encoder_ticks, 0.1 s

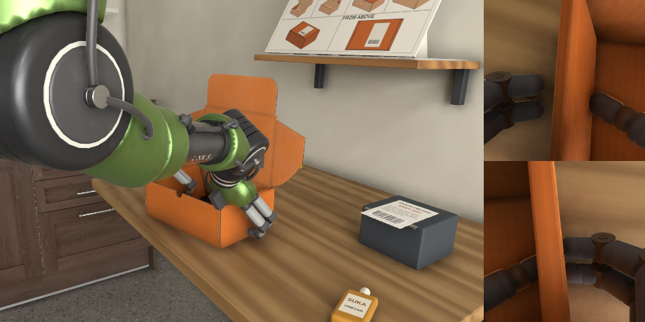R joints -14 -13 93 36 -47 80, 472 -105 810, 50 -10 -86, -9 -99 6, 5, tips 0 -16 128, 12 6 130, -12 6 130. L joints -5 -10 92 48 -61 63, 486 111 823, 50 -6 -87, -8 -100 2, 33, tips 0 27 128, 12 -23 130, -12 -23 130. Torso joints 736. Base. Camera -99 -521 1135, 76 60 -26, 63 -78 3
1887,1900,3103,2463,1514,2955,5,0,-16,128,12,6,130,-12,6,130,1992,1930,3092,2597,1352,2765,33,0,27,128,12,-23,130,-12,-23,130,736,0,0,2048

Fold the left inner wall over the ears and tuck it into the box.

1870,1898,3088,2441,1556,2964,0,0,-9,124,12,2,127,-12,2,127,1992,1930,3079,2599,1370,2749,27,0,23,127,12,-21,129,-12,-21,129,736,0,0,2048
